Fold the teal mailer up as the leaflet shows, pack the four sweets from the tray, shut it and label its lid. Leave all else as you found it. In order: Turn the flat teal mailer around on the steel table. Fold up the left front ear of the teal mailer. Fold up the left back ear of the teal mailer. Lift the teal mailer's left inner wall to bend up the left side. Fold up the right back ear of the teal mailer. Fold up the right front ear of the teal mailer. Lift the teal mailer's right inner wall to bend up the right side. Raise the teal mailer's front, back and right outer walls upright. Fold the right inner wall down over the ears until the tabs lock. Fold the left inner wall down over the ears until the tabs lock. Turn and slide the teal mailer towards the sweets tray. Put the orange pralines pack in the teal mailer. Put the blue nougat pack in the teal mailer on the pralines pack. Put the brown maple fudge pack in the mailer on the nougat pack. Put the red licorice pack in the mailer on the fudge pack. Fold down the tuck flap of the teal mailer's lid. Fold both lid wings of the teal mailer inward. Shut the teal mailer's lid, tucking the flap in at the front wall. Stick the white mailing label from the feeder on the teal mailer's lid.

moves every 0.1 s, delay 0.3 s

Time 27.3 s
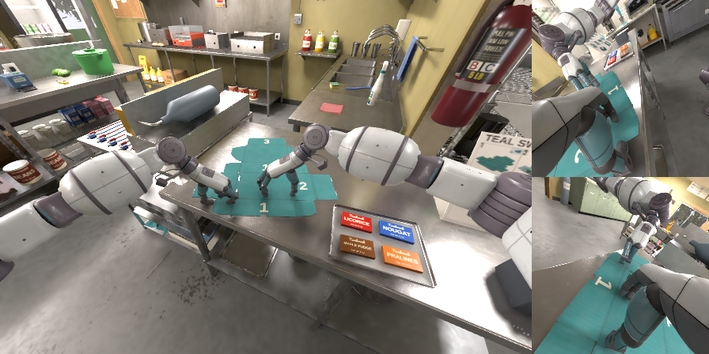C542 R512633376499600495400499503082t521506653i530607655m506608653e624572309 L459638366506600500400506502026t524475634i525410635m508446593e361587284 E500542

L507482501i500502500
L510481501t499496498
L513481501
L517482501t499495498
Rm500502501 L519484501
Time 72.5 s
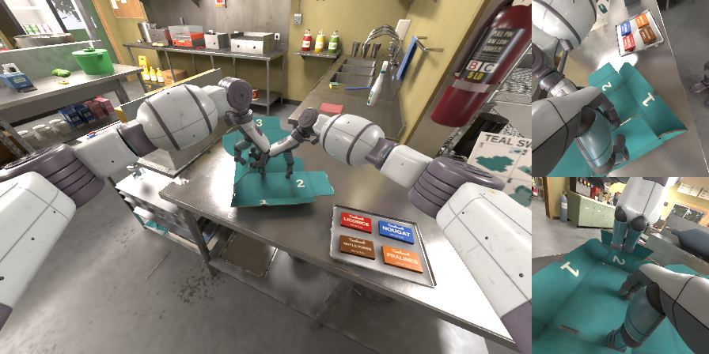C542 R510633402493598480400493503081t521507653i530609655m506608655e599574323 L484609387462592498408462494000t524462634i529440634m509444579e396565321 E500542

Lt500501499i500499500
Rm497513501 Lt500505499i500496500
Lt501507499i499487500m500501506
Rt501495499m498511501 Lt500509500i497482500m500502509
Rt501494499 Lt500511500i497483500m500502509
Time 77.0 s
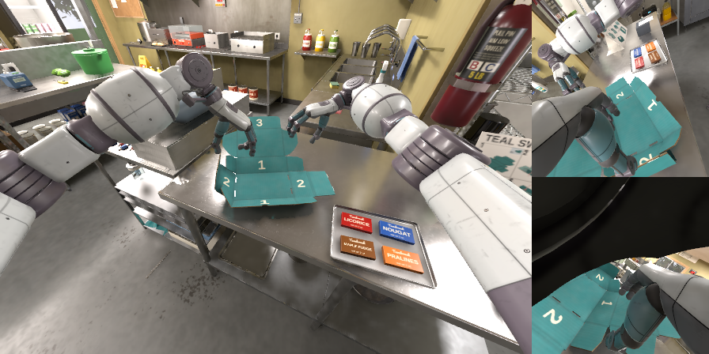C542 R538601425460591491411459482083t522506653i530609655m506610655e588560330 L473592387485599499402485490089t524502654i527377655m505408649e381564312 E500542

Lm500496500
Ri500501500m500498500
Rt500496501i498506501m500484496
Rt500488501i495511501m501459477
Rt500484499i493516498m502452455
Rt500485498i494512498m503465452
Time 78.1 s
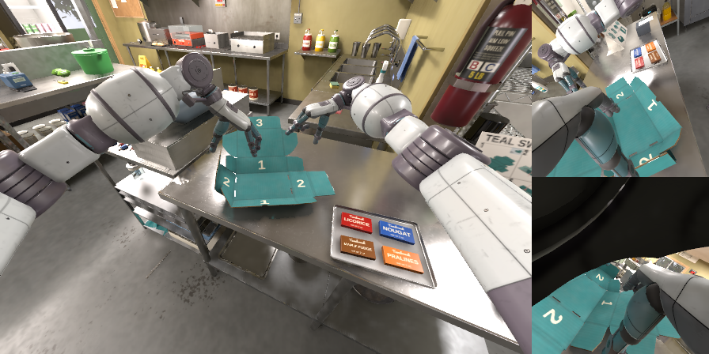C542 R538601425460591491411459482085t522487652i522629653m508555602e588560330 L473592387485599499402485490119t521514652i529372654m506370655e381564312 E500542

R500505501500501499500t500510502i499495502 Lt500488502i500506501m500506500
R500510501500502498500t500513501i499492501 Lt500486501i500509500m500509499
R501512501500502498500t500512500i500490501 L500499500t500488500i500510500m500510500
R501512501500502498500t500509499i500490500 Lt500491500i500509499m500510500
R501511501501503498500t499509500i500493499 Lt500497500i501504500m500511501
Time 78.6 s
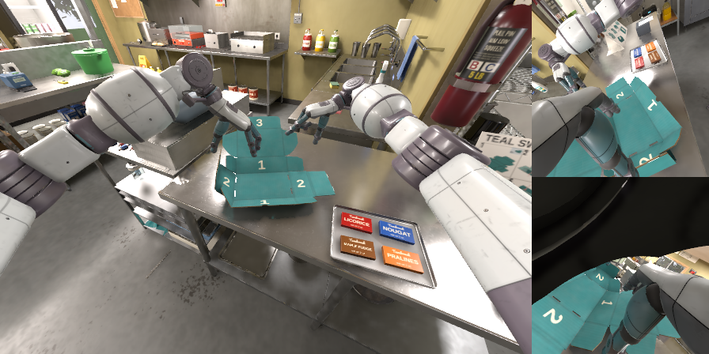C542 R538602425460591492410460482079t522492653i522627654m508554593e588560330 L473592387485599499402485490113t521508653i529375655m506372655e381564312 E500542

R500511500501503498500t500509500i500493499 Lt500497500i501504500m500505500
R501511500t500509496i500492500 Li500504500m500505500
R500511501500502499500t501510489i500490496 L501499500t500497500i500501500m500499500
R500511501500503498500t502510484i501490490 Lt500501500m500501500
R500511501500503497500t502507487i502490485 L503502502502500499500t500499500i500501500
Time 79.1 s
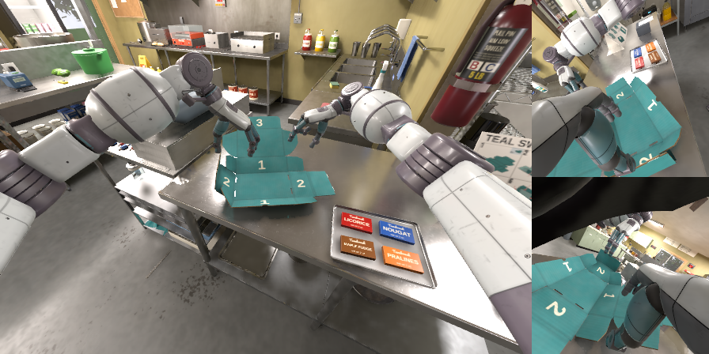C542 R538608426464593494408463486054t521508653i522611655m508554593e591564328 L473592387485599499402485490087t521495653i530387655m506388655e381564312 E500542

R501511501500502498500t501505490i502491485 L514510505508499496500t500498500m500502500
R501512501501502498500t500505495i501497492 L523518508513499494500t500498500m500501500
R500512501501503498500t500504497i501497496 L525523510516499493500t500501500m500502500
R501511501500503498500t500501500i500500501e508503497 L523524511516499493500t500501500
R501511501500502498500t500497501i500500499e505501498 L518528510513499494500m500501500e496521491
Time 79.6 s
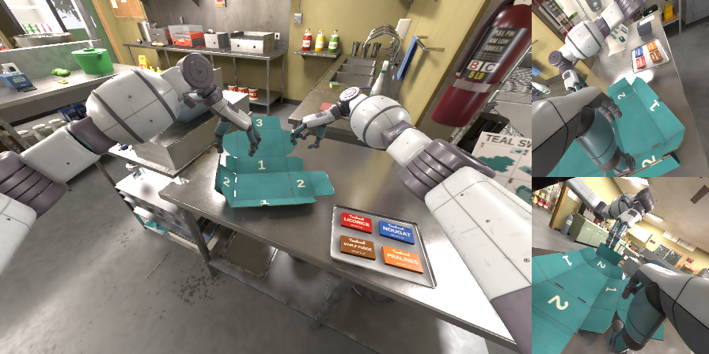C542 R538613426467594495406466490031t524523636i524594639m508554593e592566327 L476593388488599503401488489083t521493653i530390655m506389655e381565311 E500542

R500511501500502498500t500500499i500498499e504503498 L513532510510499495500e500520491
R500510501501502499500t500499501i500500499 L507536511e502519494
R500511501500503498500t500499500 L502540511e505518495
R501512501500503498500t500501500i500499500 L498542510e504517496
R501511501500502498500t500503499i500497499m500500499 L496540509
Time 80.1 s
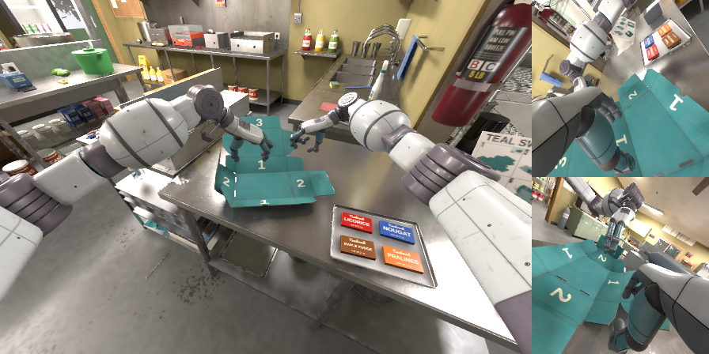C542 R539619427470595497405470494028t524524634i524592636m508554593e595568326 L487606395497597526401501486082t521493653i530390655m506391655e380576307 E500542

R501513500500502498500m500500497 L496540507
R500510501501502498500t500501500i500499500m500500501 L497533506
R500511500501503498500 L498527502
R500511500m500500502 L500520500
R500506501500501499500 L500514500
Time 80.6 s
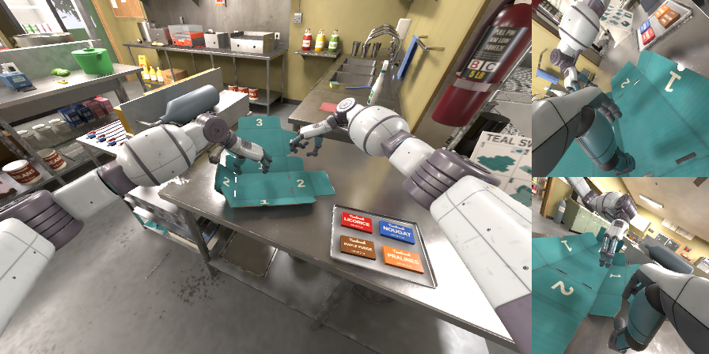C542 R539625427473596498404473498025t524527633i525589635m509554592e596570324 L486627399498596527401502486082t521493653i530390655m506391655e383585305 E500542

L499514501
hold
L499514501t503499500i502499500
hold
Lt504498501i503499501
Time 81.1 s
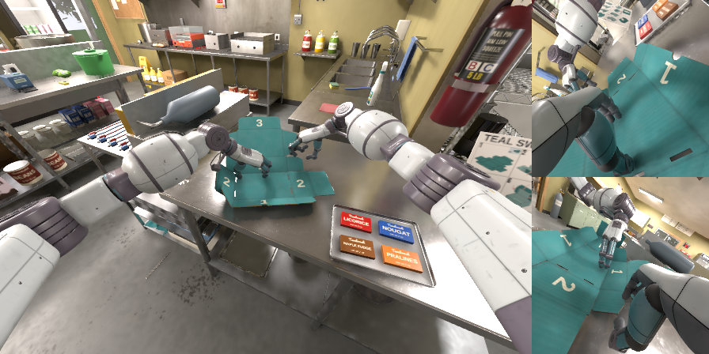C542 R539629428476597500403476501025t524527634i525589635m508554593e597572325 L486632401499596528401503485082t519494653i528391654m506391655e384588305 E500542

R500500504 Li503499501
R501500505 Lt505498501
Li503499500
Li503499500
Li503499500
Lt505498501
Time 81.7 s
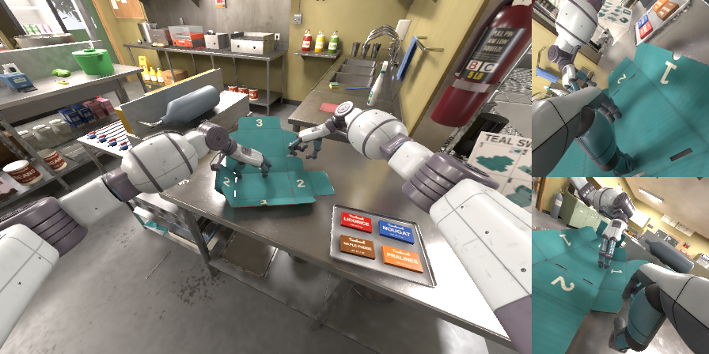C542 R539629428476597500403476500025t524527634i525589635m508554593e596572325 L486632401499596528401503485082t520494653i529391655m506391655e383588305 E500542

R498505502 Li504499501
R494514501
R489519500 Lt506498500
R484518500 Lt502499500i501501500m500501500
R482509499500500499500 Lt501499500i500501500
R482500497500500497500e504497499
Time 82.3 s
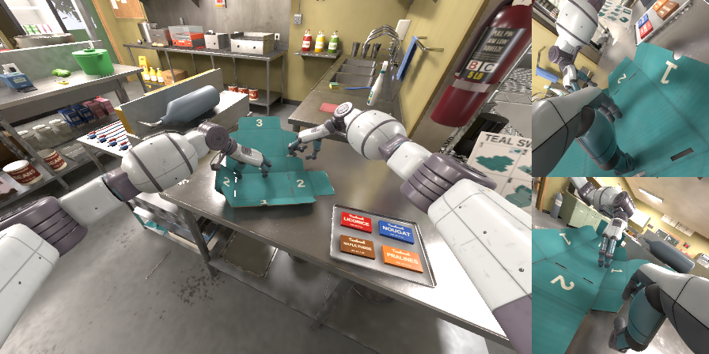C542 R539631428476597500403476500025t524527634i525589635m508554593e595573325 L486632401498596528401503485082t521493654i530391655m506391655e383588305 E500542

R482490494500500497500t501501499
R483483492500500497500t502503498
R487485492t503503498
Rt504503498
R494502499t505504499
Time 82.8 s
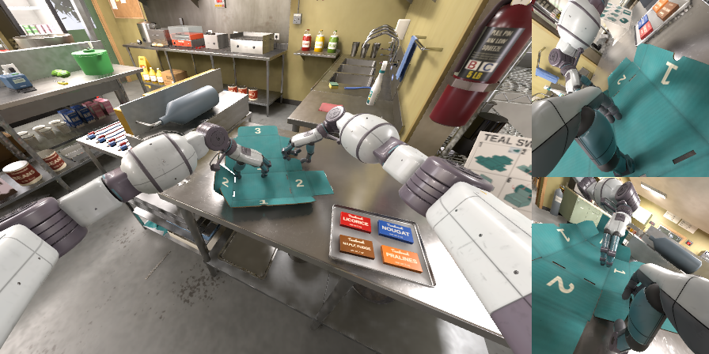C542 R532633426479598500402479501028t521524635i525589635m508554593e595574324 L485632401499596528401503485082t520497653i528396655m506392655e383588305 E500542

R496505501499500500500t505504499
hold
R496502500500500500500t501501500i500498500 Lt502497500
R492498495502500499500t499500501i500495500
R486493491504500496500t499499501i501495500
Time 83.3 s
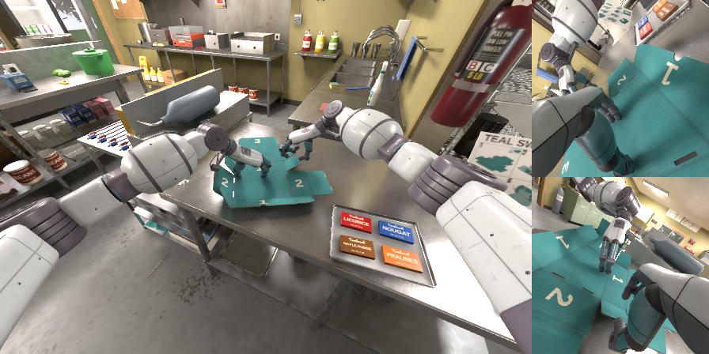C542 R530628424481598500402481500026t524526633i525589635m508554593e599573324 L486632401499596528401504485081t520496653i528397655m506392655e383588305 E500542

R480492489505500493500i501495500
R476494492505501490500i501495500 Li501494500m500499500
R472500498505501487500i500495500e496482506
R471506504505502484500i500495500
R472511508504502482500i500495500
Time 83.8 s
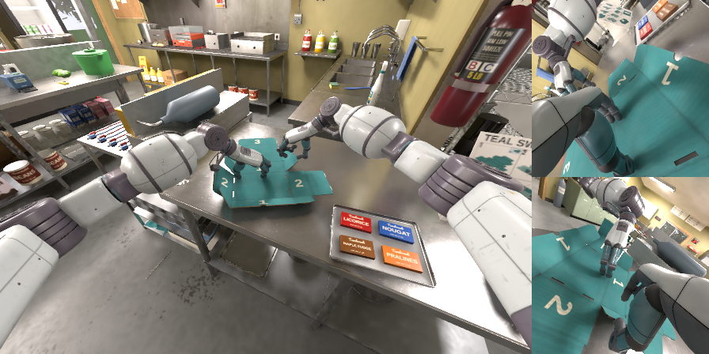C542 R526625421487599505401487500024t523525633i526584635m508554593e604571322 L485632401500596528401504485082t520496653i528397655m506392655e383588305 E500542

R476512510504502481500i501495500
R477513509505503482500i501495500
R480514507505503484500i501495500
R492507505503501492500i500495500
R506499505501500500500i500495500
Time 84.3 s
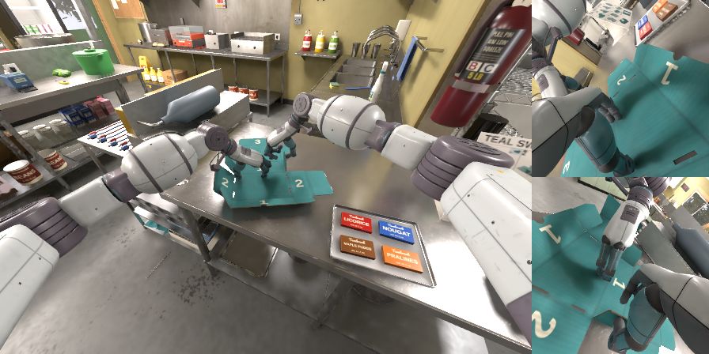C542 R514626422516598513401516502020t524525634i526576635m509554593e596562328 L486632401499596528401503486082t519496653i528396654m506391655e383588305 E500542

R516496505500499504500i500495500
R516496504500499505500t499501500i500498500
R514496503500499505500t500506499i501497498m500500498e515499496
R513496503500499505500t501512497i502492495m500500496
R514497503501499505500t501517494i503487491
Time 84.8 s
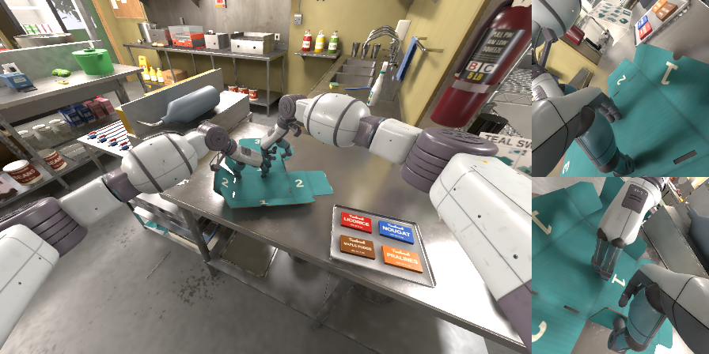C542 R513628424527595518404526505016t525525634i527569636m509554593e591559330 L486632401499596528401503485082t519496653i528396654m506391655e383588305 E500542

R516499502502499505500t501515495i502488492m500500496
R515499501503499505500t501514496i502488495m500500496
R514499501503499505500t501515495i502487494m500500496
R510500501t501516494i502486493m500500496
Rt502518492i503485491m500500496
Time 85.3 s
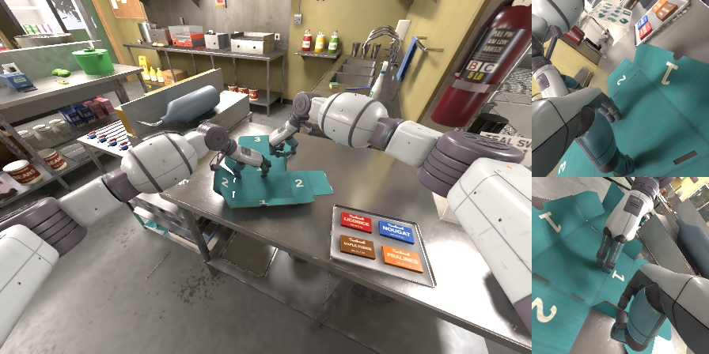C542 R520625424518596520402518504000t525538631i529560630m509554589e600560326 L486632401499596528401503486082t519496653i528396654m506391655e383588305 E500542

Rt502518491m500500496
Rm500500496
hold
Rt502519490m500501498
hold
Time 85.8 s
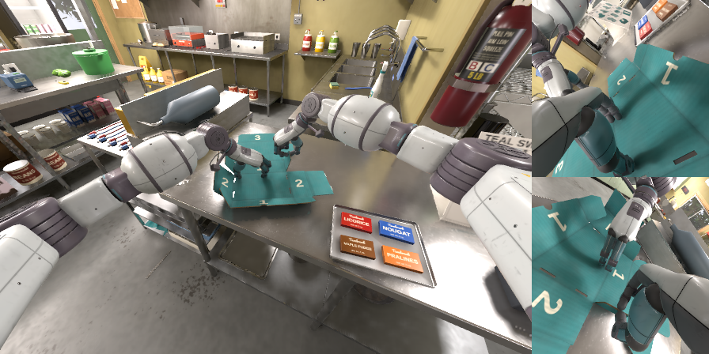C542 R523624424513596523401513503000t525538634i529560633m509554582e605562323 L486632401499596528401503486082t519495653i528396654m506391655e384588305 E500542

hold
Rt501510495i502492495
Rt501500500i500499500m500499500
Rt500499500i500501500
R502502503
Rt500499499i500501500
Rt500499499
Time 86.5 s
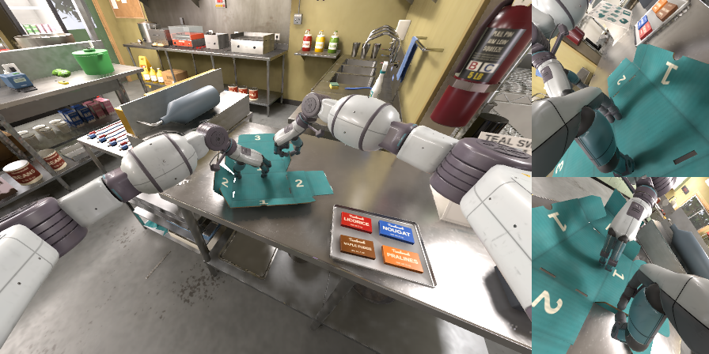C542 R523624424513596523401513503000t525537634i529560633m509555579e605562324 L486632401499596528401503486082t519495653i528396654m506391655e383588305 E500542

Rt500495499i499505501m500500501
Ri498511502m500500507
Rt500498500i498513502m500499509
Ri499510501
Rt499502500m500500503
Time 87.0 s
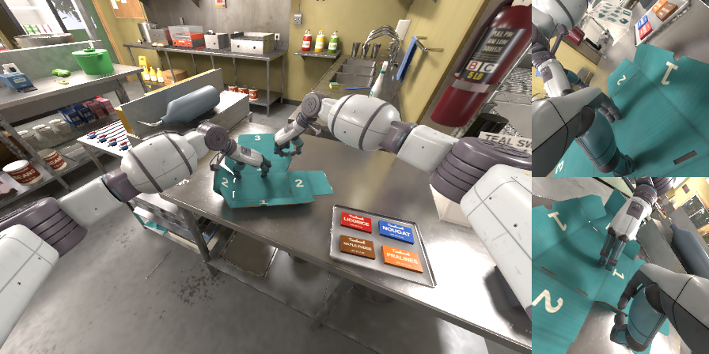C542 R523623424514596523401513504006t525533633i528564634m509554580e605562324 L486632401499596528401503486082t519496653i528396654m506391655e383588305 E500542

Rm500501505
R499504504499500500500
R497507506496500500500t500501500
R496510507494499500500
R495510508494499500500m500500501
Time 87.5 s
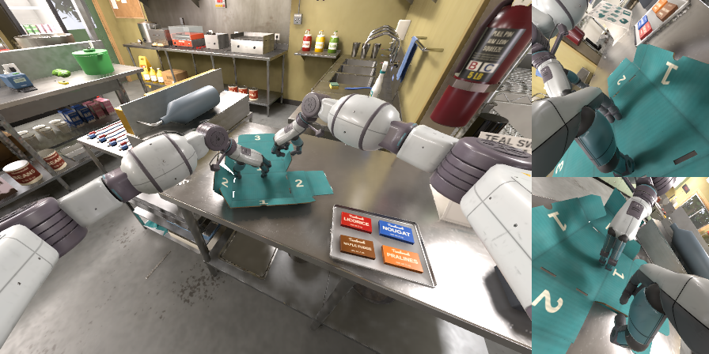C542 R523623424514596523401513504012t524533633i527576635m509554590e605561324 L486632401499596528401503486082t519496653i528396654m506391655e383588305 E500542

R496509508494499500500
R495508508494499500500
R497508506495500500500
R498505504497500500500
hold
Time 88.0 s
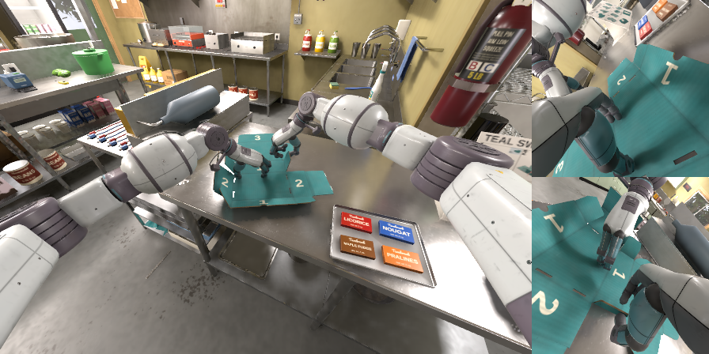C542 R521627426513598514401513501011t524534633i527576635m509554593e597563327 L486632401499596528401503486082t519496653i528396654m506391655e383588305 E500542

hold
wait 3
R501504502
hold
hold
hold
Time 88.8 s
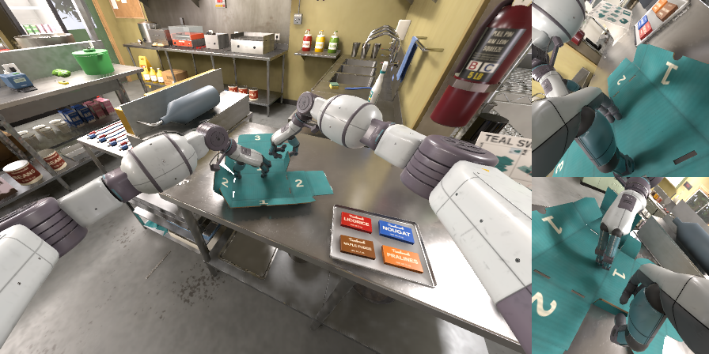C542 R520628427513599510401513500011t524534633i527576635m509554593e592563329 L486632401499596528401503486082t519495653i528396654m506391655e383588305 E500542

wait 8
Rt500503500i500498500
Rt500505500i500495500
Rt500501500
Rt500499500i500495500
Ri501495500
Ri500495500
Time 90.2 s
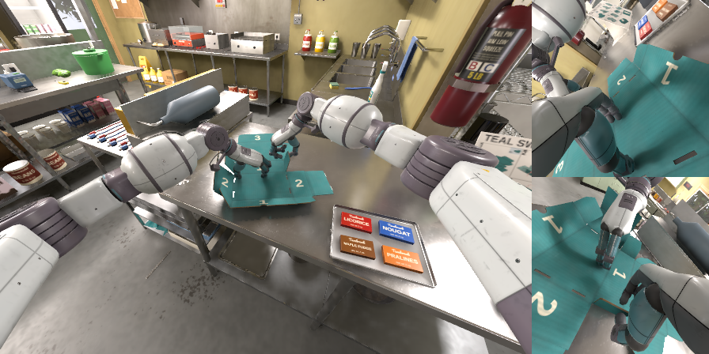C542 R521628427513599510401513500008t524536634i527574635m509554593e592563328 L486632401499596528401503486082t519496653i528396654m506391655e383588305 E500542

Rt500502499i500499499
Rt501508497i501496497m500500498
Rt501514495i502490494m500499496
Rt502518492i503485491
Rm500500496
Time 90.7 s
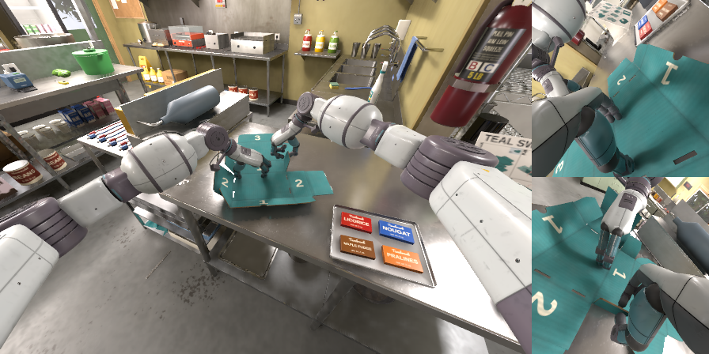C542 R521628427513599510401513500005t524535634i527567635m509554593e592563328 L486632401499596528401503486082t519496653i528396654m506391655e383588305 E500542

Rt502515493i503486492m500500496
Rt501515494m500500496
Ri503485492m500500496
R502503502501500499500m500500496
R502500501503500499500
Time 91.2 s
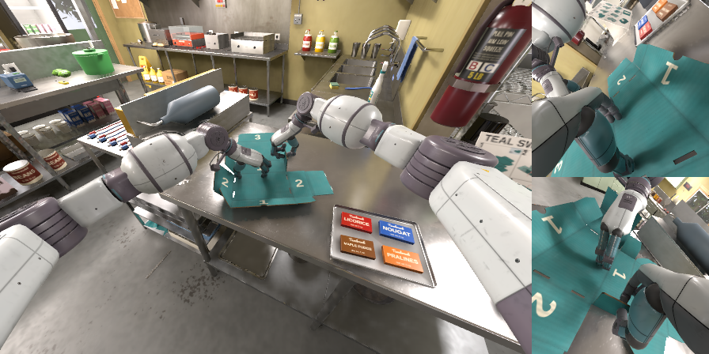C542 R520628427513599510401513500000t525544631i529564633m509554587e592563328 L486632401499596528401503486081t519495653i528396654m506391655e384588305 E500542

R502498499506500499500i503484490m500500496e518495494
R502496497509500500500
R503496496511500500500
R503496495512501500500m500502499
R503496495512501500500
